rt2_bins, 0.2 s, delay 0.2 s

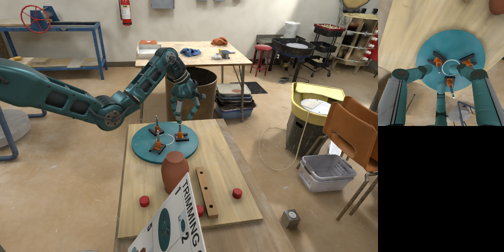R 621 -2 139, -6 2 -100, -90 43 6, 40, tips 0 -29 152, 24 14 152, -24 14 152. Base. Camera 147 -601 608, 54 63 -56, 77 -63 3

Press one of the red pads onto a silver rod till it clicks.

0 125 91 122 127 126 109 163 128 128 128 128 128 128 128 128 128 128 128 128
